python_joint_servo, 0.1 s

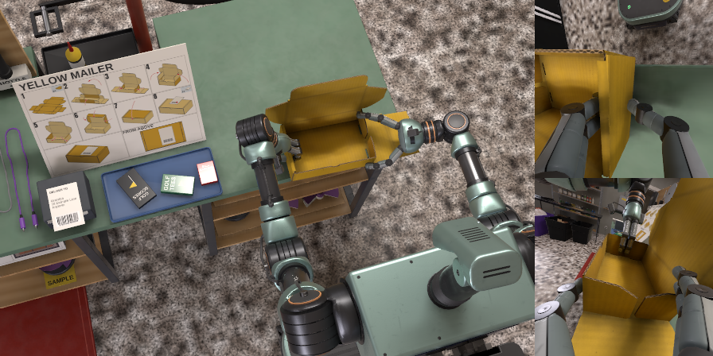R joints 15 11 68 91 -84 -25, 524 -102 894, 16 97 -18, 94 -9 32, 120, tips 0 -60 145, 12 74 146, -12 79 146. L joints 28 -5 77 20 -105 -87, 554 107 868, -3 -40 -91, 7 91 -41, 7, tips 0 12 144, 12 -11 144, -12 -11 145. Torso joints 751. Base. Camera -61 409 2583, 31 -13 -94, -28 -96 4
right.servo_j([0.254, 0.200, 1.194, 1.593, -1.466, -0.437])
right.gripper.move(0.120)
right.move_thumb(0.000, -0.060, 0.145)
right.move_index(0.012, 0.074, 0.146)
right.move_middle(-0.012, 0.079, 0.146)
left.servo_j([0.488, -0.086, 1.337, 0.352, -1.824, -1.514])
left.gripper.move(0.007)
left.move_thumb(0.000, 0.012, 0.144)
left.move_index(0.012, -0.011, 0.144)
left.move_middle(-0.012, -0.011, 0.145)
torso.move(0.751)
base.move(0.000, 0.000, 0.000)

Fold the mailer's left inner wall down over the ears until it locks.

right.servo_j([0.259, 0.198, 1.177, 1.587, -1.468, -0.420])
right.gripper.move(0.116)
right.move_thumb(0.000, -0.059, 0.145)
right.move_middle(-0.012, 0.073, 0.148)
left.servo_j([0.492, -0.142, 1.336, 0.192, -1.831, -1.527])
left.gripper.move(0.000)
left.move_thumb(0.000, -0.003, 0.137)
left.move_index(0.012, 0.001, 0.139)
left.move_middle(-0.012, 0.002, 0.139)
